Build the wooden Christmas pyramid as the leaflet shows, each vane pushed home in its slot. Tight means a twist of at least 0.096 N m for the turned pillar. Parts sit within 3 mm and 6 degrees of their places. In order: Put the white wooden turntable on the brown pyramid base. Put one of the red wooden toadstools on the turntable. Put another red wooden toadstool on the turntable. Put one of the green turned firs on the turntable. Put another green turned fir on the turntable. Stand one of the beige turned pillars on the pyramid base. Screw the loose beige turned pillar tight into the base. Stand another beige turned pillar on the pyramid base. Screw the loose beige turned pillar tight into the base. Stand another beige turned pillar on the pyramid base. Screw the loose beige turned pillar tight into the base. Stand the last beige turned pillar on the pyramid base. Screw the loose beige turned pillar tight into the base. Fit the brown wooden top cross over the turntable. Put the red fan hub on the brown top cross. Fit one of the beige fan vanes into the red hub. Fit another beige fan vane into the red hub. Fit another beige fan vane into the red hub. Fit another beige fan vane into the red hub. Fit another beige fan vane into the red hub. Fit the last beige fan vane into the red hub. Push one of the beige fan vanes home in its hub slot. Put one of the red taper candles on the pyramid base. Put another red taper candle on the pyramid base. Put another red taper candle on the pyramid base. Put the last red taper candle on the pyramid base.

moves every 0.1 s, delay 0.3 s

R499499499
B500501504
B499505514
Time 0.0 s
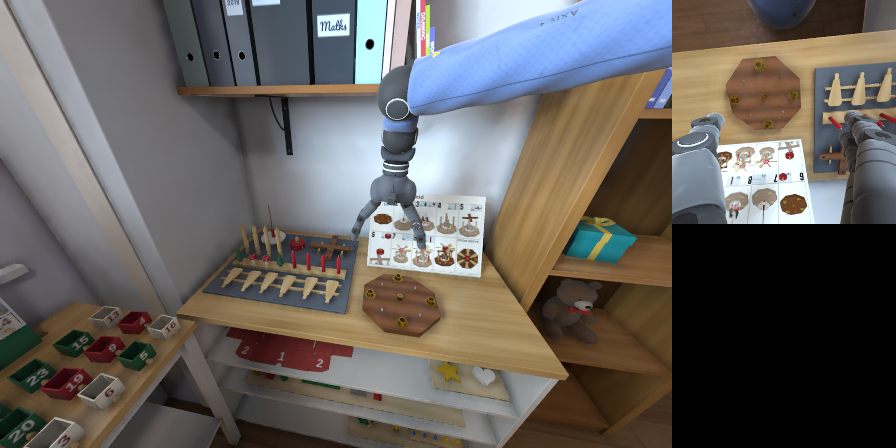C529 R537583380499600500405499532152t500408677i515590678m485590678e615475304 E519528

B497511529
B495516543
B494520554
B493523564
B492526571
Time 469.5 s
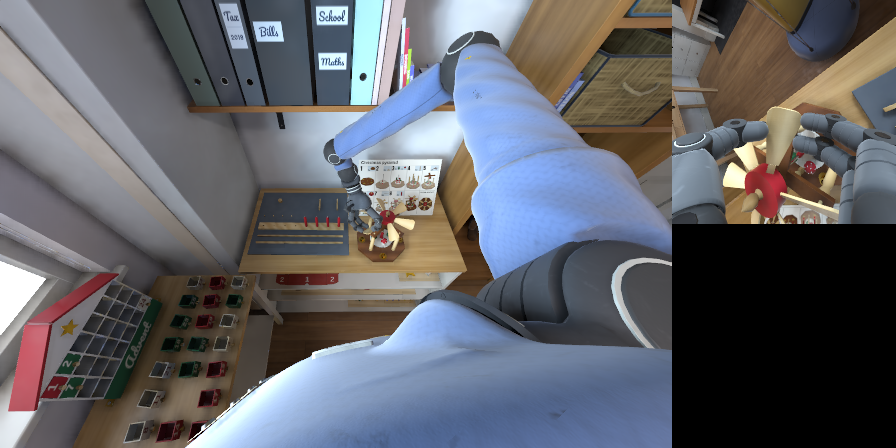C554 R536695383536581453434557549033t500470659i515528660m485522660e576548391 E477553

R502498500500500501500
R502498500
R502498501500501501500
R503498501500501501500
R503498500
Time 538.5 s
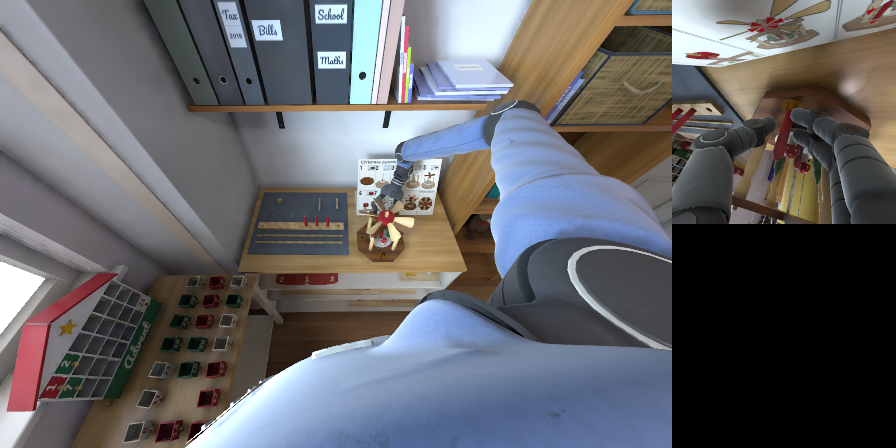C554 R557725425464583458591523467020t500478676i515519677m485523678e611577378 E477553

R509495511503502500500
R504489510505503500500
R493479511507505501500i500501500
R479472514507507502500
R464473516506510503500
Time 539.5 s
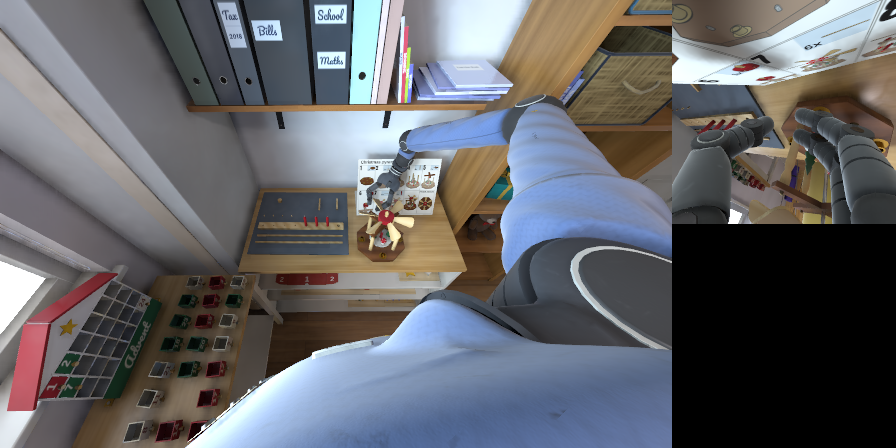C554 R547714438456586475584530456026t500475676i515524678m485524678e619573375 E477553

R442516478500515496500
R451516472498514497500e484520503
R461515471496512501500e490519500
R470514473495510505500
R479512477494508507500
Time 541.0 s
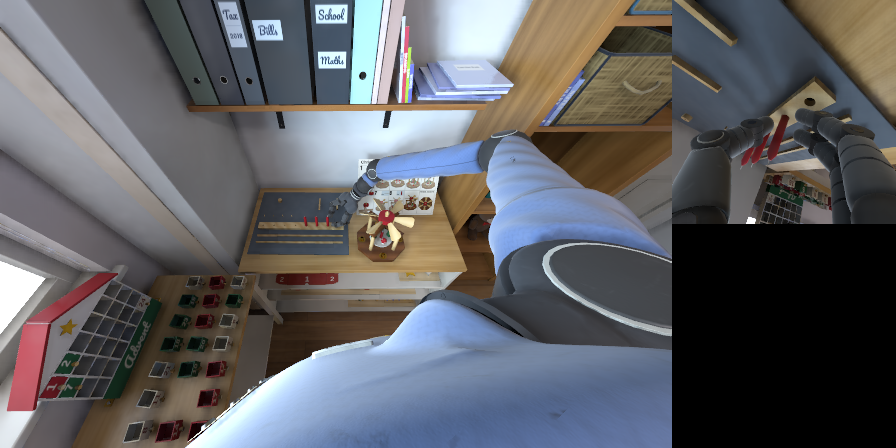C554 R498728424445583491553526419026t500475676i515524678m485524678e614593372 E477553

R494499498
R489500496499500500500
R487500496
R489500496500499500500
R493499497
R497499498500500500500t500503500i500496500m500496500
Rt500504500
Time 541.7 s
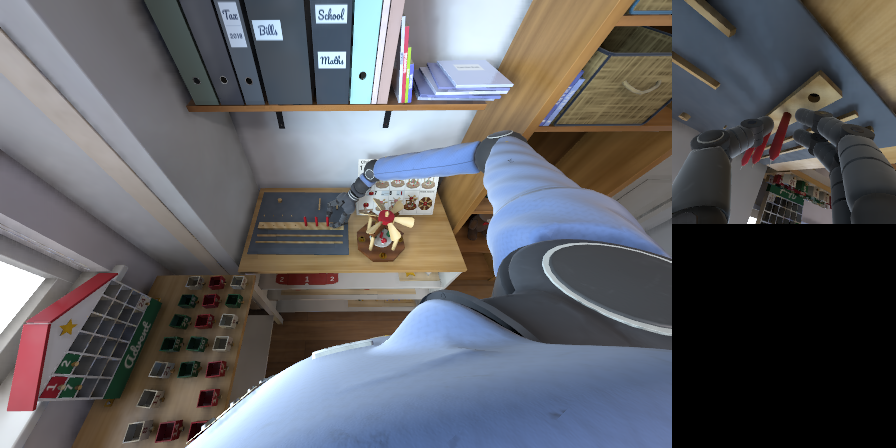C554 R495728423445583490553525419026t500475676i515524678m485524678e612594373 E477553

Ri500496500m500496500
Rt500504500i500495500m500495500
Rt500504500
Rt500504500i500496500m500496500
Rt500504500i500495500m500495500
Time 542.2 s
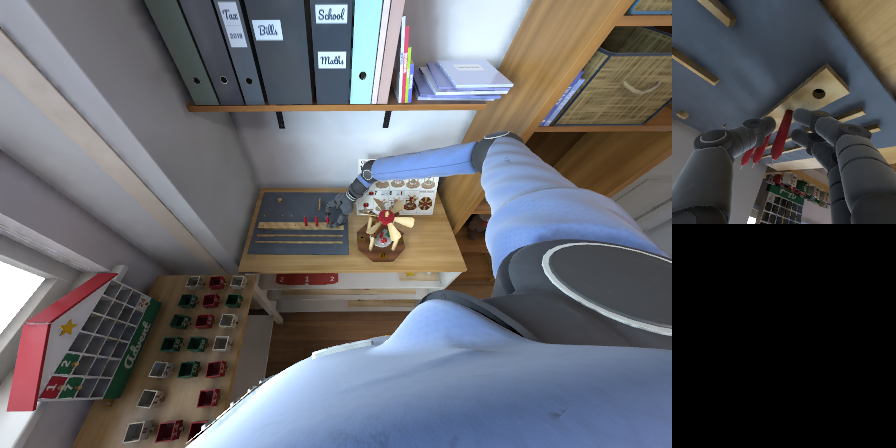C554 R493729423445583490553525419020t500478676i515520678m485520678e611594373 E477553

Rt500504500
Rt500504500i500495500m500495500
Rt500499500i500495500m500501500
Ri500495500
Ri500495500m500500499
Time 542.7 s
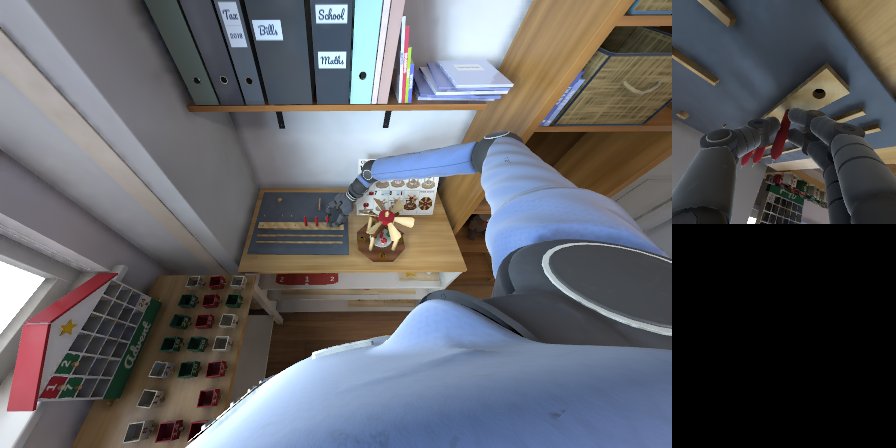C554 R493729423445583490553525419008t500484676i515514678m485515678e611594373 E477553

Rt500505499i500499499m500495499
Rt500509497i500498498m500492498
Rt500511496i500496497m500491497
Rm500491497
R499497499m500490496
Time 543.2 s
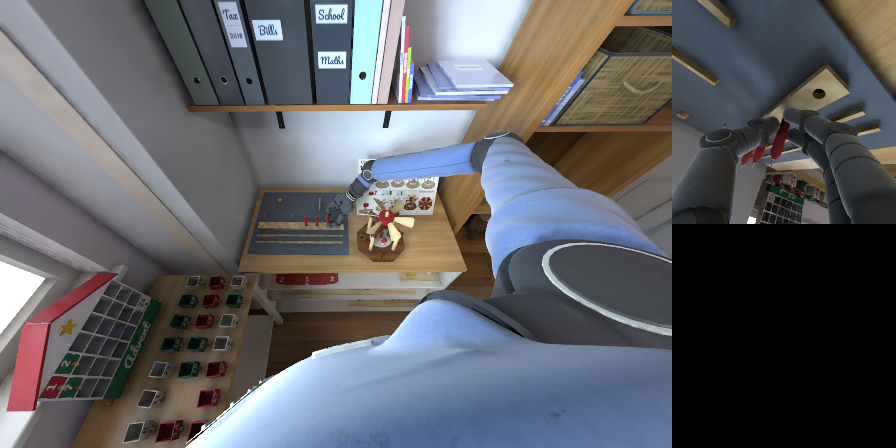C554 R493729423445583490553525419005t500483676i515508678m485515678e611594373 E477553

R499493499t500507498
R499488499m500489496
R500483499500501500500
R502478500499503500500
R508469506498507499500t500503499i500502501m500491497
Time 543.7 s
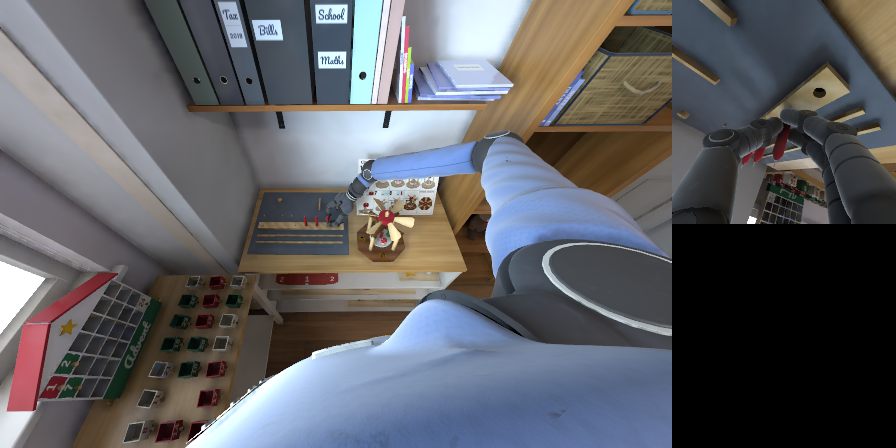C554 R493728423445583490553525419000t500487675i515504675m485515679e611594373 E477553

R517462514498510499500t500501500i500504502m500493498
R531461522498511499500t500501499m500493497e524478493
R542466529498512499500t500502499i500502501
R548471533498512499500i500501500
R552479532498511499500t500504498
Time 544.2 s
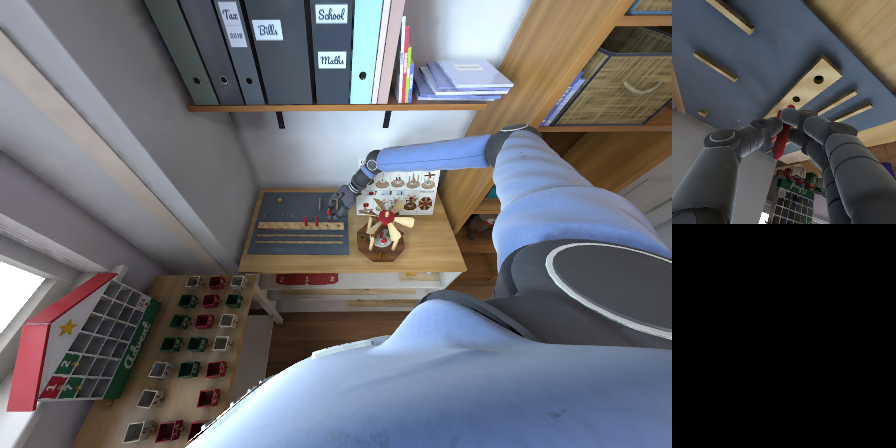C554 R497715426445583493546523414001t500486676i515505676m485515679e618588371 E477553

R555483530498510499500
R558487528499509499500
R560489523499509499500m500494498e520489487
R562492517499509498500
R564495511500509498500
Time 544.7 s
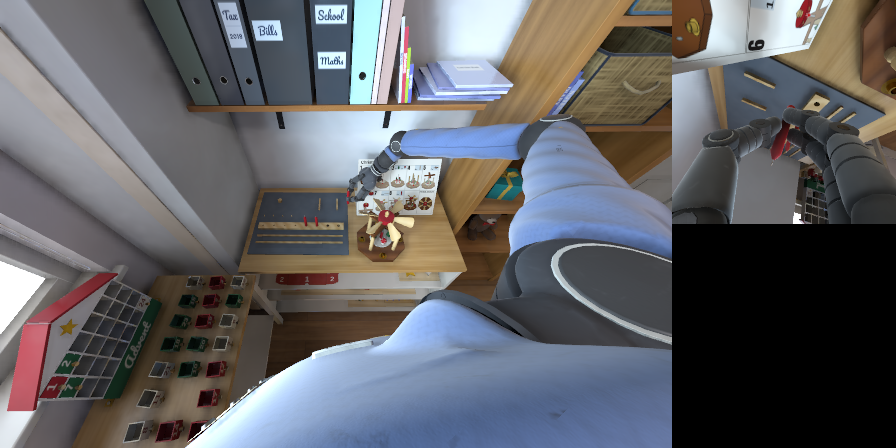C554 R523702443446584502527519406003t500485676i515508677m485514678e632579365 E477553

R565499503500509498500
R564503493500509498500
R561506483501508498500
R556510470502508499500
R548513459502508499500
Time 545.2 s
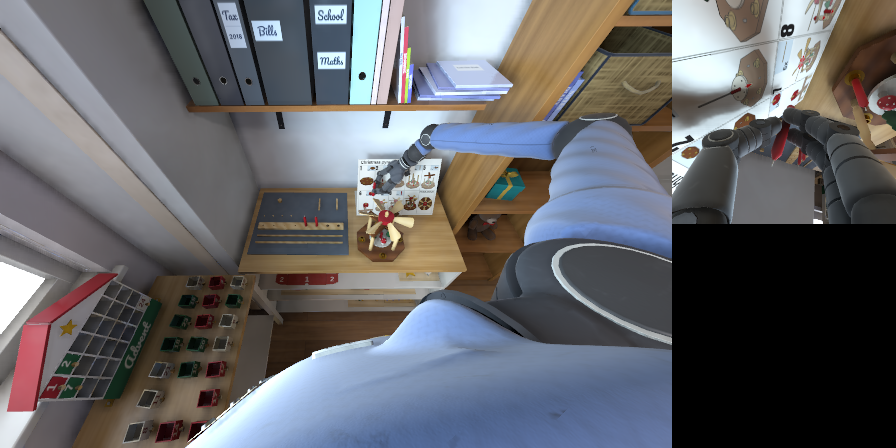C554 R556699451449585509512517402003t500486676i515508677m485514678e645574356 E477553

R537515448502507499500
R526517442503506499500
R517518438503506500500
R510518438503506500500
R505517442503506501500
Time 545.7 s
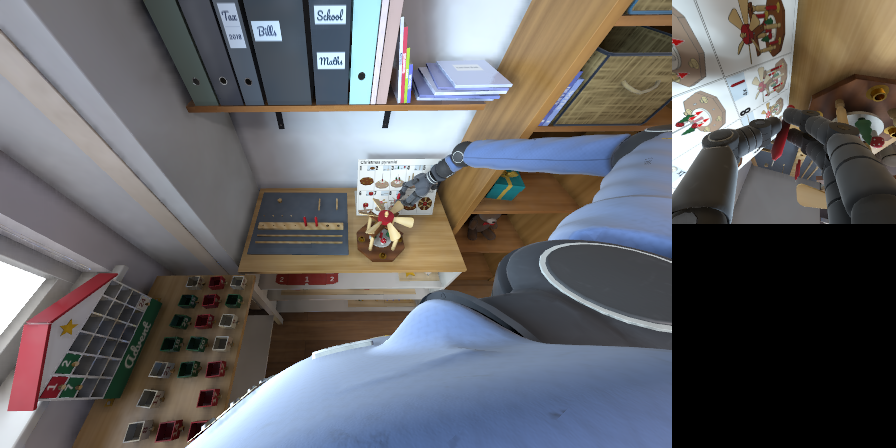C554 R583706435453586518498520402003t500486676i515508677m485514678e663569336 E477553

R501515447502507501500i500499500
R497512456502509502500
R494510465502509502500
R493507478501509503500
R493503490500509503500t500504499m500493497
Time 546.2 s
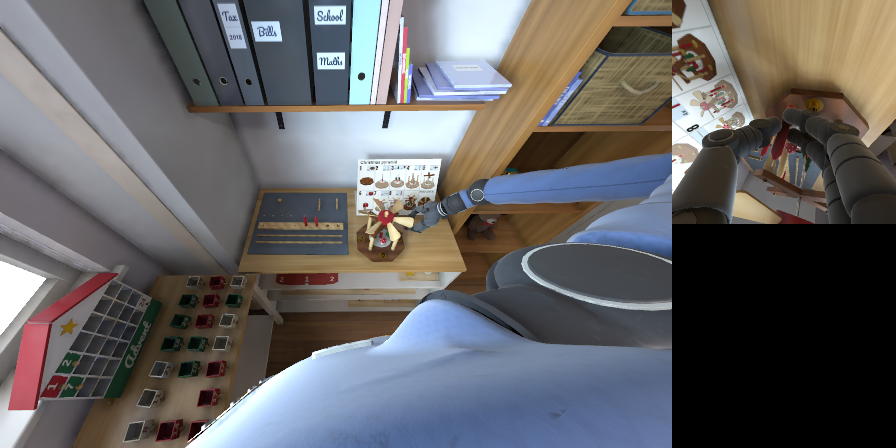C554 R589716406456585528486525404003t500486676i515508677m485514678e674564321 E477553

R492500500
R490499505
R491498507
R492498505
R495498502
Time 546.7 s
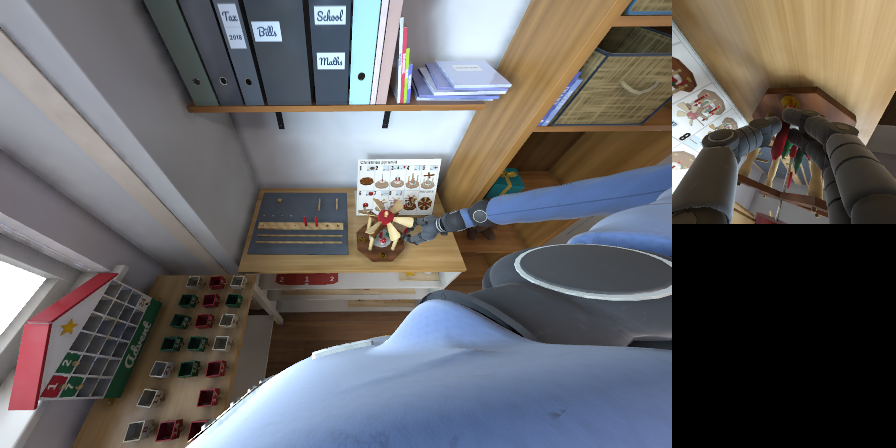C554 R585719397457583536471525408003t500485676i515507677m485514678e675564319 E477553

hold
hold
hold
hold
hold
hold
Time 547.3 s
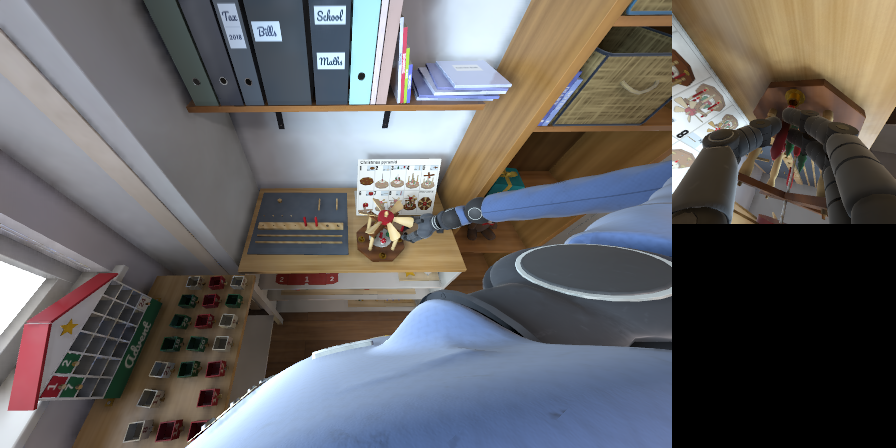C554 R582719399457583536471525408003t500485676i515507677m485514678e674565321 E477553

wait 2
R499500499
R499502499501500499500
R500504499502500499500e497501506
R500503498e497501505
hold
R500501498
hold
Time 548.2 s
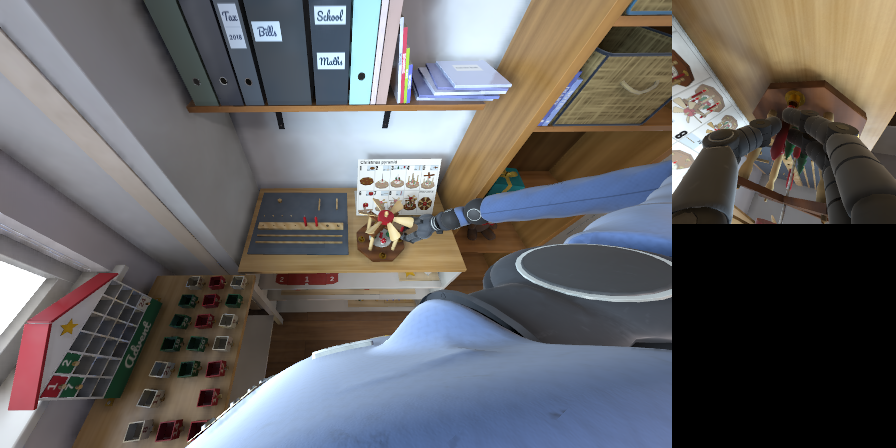C554 R582721399458583536472526408003t500485676i515507677m485514678e674566321 E477553

R499500499
R499500499
R499500499
Rt500505498
R499500499t500506498i500499500m500492498
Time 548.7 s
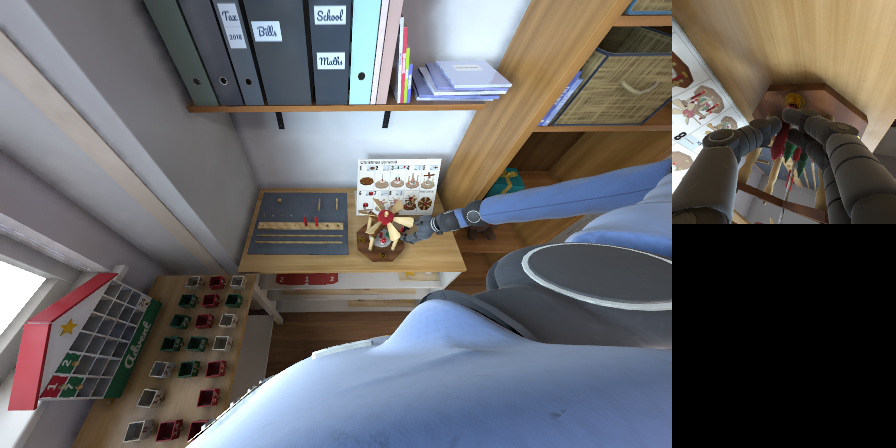C554 R582722399458583537472527408003t500485676i515507677m485514678e673566322 E477553

R500498499t500507497i500498499m500492497
Rm500491497
Rt500507497i500498499
Rm500490496
hold
hold
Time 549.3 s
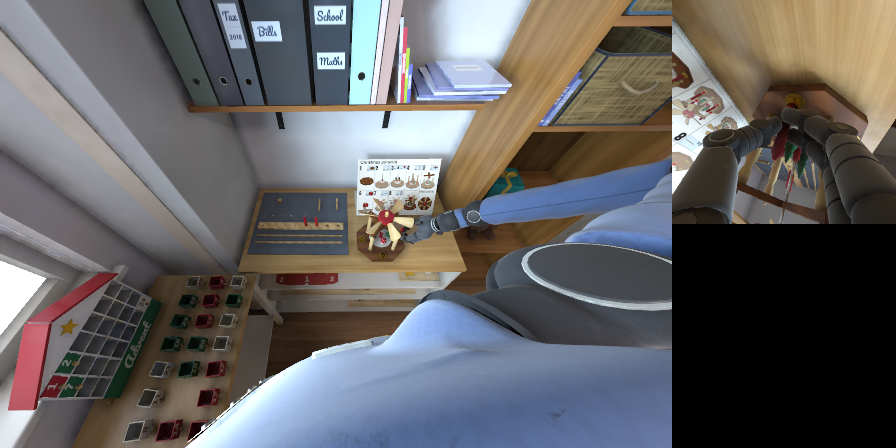C554 R583722399458583537472527408001t500486676i515506676m485514678e673566322 E477553

R499496498
R499494499
R499493499
R500494499
hold
hold
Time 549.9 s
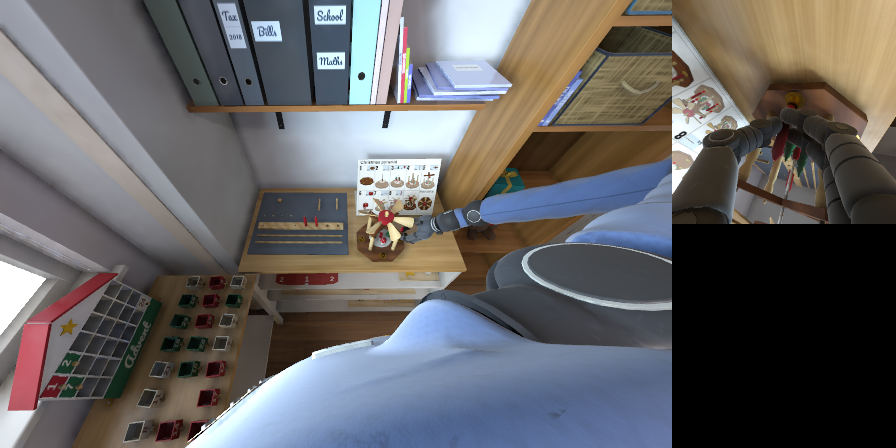C554 R582721399458583537472527408000t500486676i515505676m485514678e673566322 E477553

R499498499
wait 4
R500500498
R500502498498500501500
R499503499497500502500
R499502500
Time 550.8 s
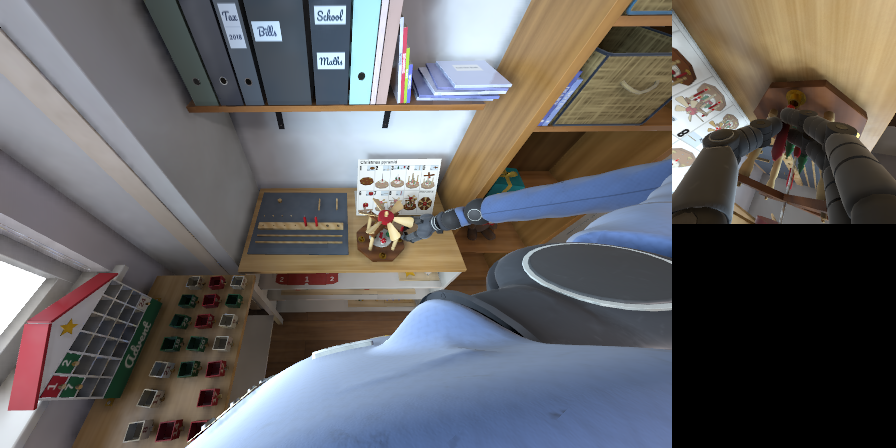C554 R582720399458583537472527408000t500486676i515505676m485514678e674565321 E477553

hold
R499500498
R499500498
hold
R500500499
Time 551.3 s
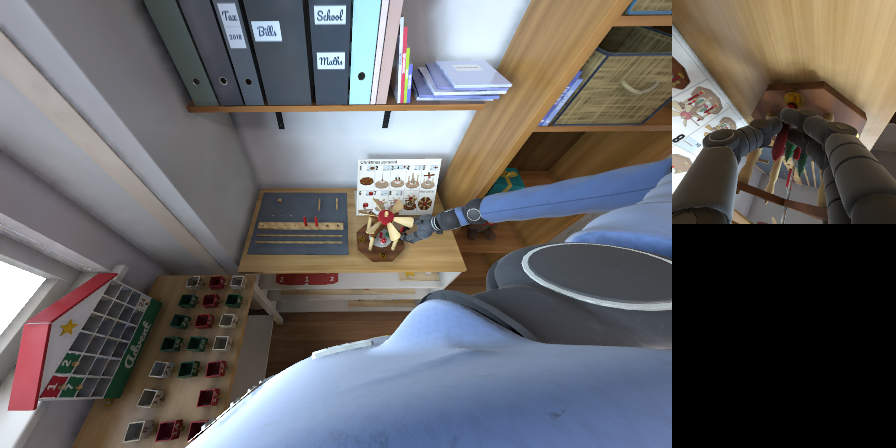C554 R582721399456583535471524407000t500486676i515505676m485514678e673566322 E477553

hold
R499498499
Rt500507498i500499500m500489496
hold
hold
